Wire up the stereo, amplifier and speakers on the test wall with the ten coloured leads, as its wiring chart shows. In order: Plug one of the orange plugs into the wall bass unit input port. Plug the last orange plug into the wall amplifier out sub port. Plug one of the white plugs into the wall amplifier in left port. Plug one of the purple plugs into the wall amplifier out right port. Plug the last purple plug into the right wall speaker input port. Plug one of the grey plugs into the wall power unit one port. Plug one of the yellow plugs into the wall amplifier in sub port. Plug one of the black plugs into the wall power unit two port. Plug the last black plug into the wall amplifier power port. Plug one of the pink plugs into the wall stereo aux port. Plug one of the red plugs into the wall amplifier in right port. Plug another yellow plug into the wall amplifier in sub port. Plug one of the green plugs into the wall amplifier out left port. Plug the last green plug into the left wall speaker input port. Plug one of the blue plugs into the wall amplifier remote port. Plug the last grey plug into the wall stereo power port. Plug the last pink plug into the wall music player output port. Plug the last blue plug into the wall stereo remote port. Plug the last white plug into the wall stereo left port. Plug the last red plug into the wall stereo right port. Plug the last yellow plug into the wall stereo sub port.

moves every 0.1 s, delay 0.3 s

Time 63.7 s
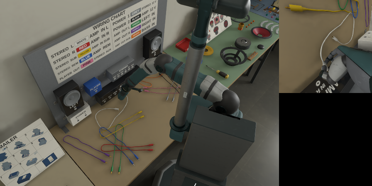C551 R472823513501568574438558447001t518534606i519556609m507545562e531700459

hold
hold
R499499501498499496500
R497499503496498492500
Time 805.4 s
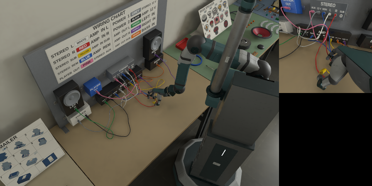C551 R521822494456584468442500581040t515509616i515585617m506544574e573692486

hold
Rt500501499i500499498
R500500500503497499500t501512491i501488491
R499500500507493497500t501512491
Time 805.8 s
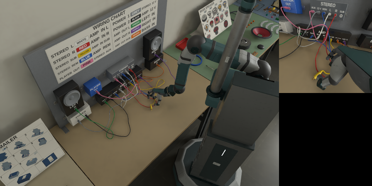C551 R521822494456584468442500581040t515509615i515585617m506544574e573692486

R499500500510490496500t501510493i501490494
R498500499511488495500t501506497i501493498
R498501499513486495500t501508500
R498501499515484494500i501495500
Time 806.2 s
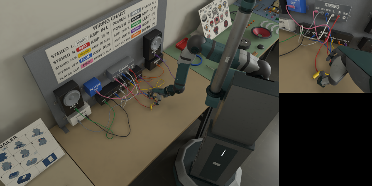C551 R521822495460587471436496577024t516520608i516573609m506544574e573691486

R498501499516483493500t500498500
R498501499516483494500t500500498i501494498m500500498
R498501499515483494500t500501500i500499500m500500501
R498502499514484494500m500500501
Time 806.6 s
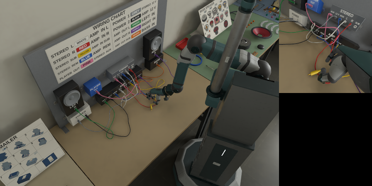C551 R520823495474595483420488559013t517527607i517567608m506544574e573690485

R498502499512486495500t500501500i500499500m500500501
R499501499511488496500t501504498i501495498m500500497
R499501499509489497500t501501500i500501500m500499500
R499501499508491497500i499502501m500500501
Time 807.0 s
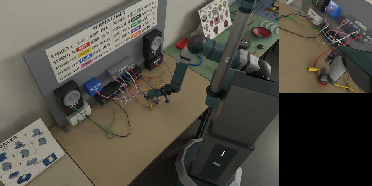C551 R520824495485599500407485534012t517528607i518565608m506544574e573690484

R500501499507492497500t500499501
R500500499506493498500
R500500499504495499500
R500500500502497499500
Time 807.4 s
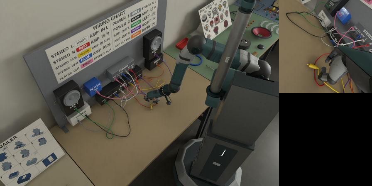C551 R520824495489599512402487517010t518529606i518565607m506543574e573690483

hold
R500500500
R500500500500500500500
hold
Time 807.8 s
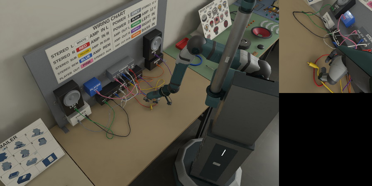C551 R520824495490598517401488510011t518529606i517565608m506544574e573690482

hold
R501504497503496500500
R501508493507492500500
R500510492508490500500
R500511492508490500500
R501513493507492501500
R501515495505494501500
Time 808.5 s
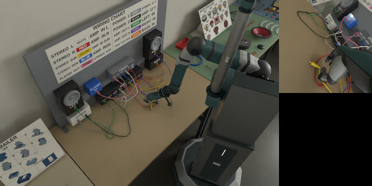C551 R520826494489597521401488504011t518529606i517565608m506544574e572691481

R500513497
R500511499
hold
R501502499
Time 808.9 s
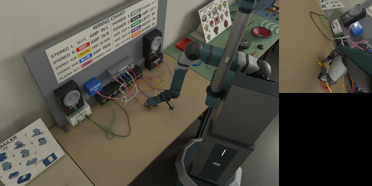C551 R520832492485594529401488490011t518529606i517565608m506544574e570697480

Rt500504501i500495500
Ri501495500
Ri501495500
Rt501502501i501495500
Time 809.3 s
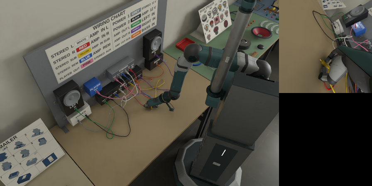C551 R520834492485594529401488490010t517529606i517565608m506544574e570700479

Ri500495500
Rt501502501i500495500
Rt501499500i500499499
Rm500500498
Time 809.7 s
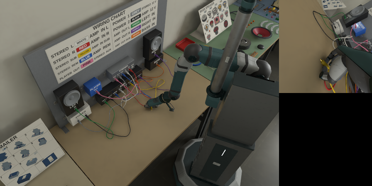C551 R520834491485594529401488489003t517533606i519559608m506544574e570700479

R500502501m500500497
R501501501496503499500t501501500i500497499m500500497
R501501501493507498500m500500497
R500501501491509499500
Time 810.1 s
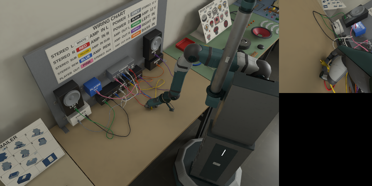C551 R520834491485594529401488489002t517533606i518558608m506544574e570700479

R500501500491509499500
R500501500491509499500
R501501501491510499500t501501500
R501501501491510500500
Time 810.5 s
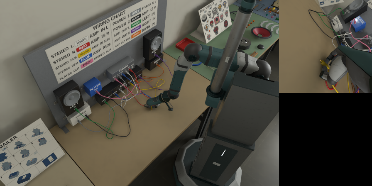C551 R520835491489597522401489499001t517534606i518557608m506544570e570699480

R500501501491511501500
R501501501491511501500
R501501500491511500500
R501501500491511501500
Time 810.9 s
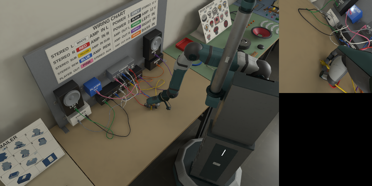C551 R520835491492599510401491515001t517534606i518557608m506544570e570698481

R501501500491511502500
R501502500491511502500
R501502501491511502500
R502502501491511502500
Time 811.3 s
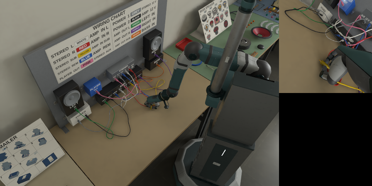C551 R520835491491600498405492532001t517534606i518557608m506544570e570698482

R502502500491511503500
R502502500491511504500
R502502500492511504500
R502503500492510504500
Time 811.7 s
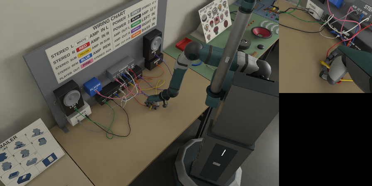C551 R520835490486598486412494548001t517534606i518557608m506544570e570699482

R502503500492510504500
R503503500492510504500
R503503500492510505500
R502503500492509505500
